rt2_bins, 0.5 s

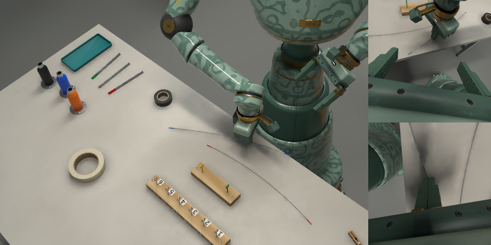R 341 -163 30, 1 0 -100, 93 -37 1, 0. L 292 2 201, 30 -67 -68, -92 -39 -1, 110. Camera 1179 -150 1243, -59 -14 -80, -10 99 -10

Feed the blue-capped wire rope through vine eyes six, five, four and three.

0 119 105 179 128 128 128 255 128 128 128 128 128 128 0
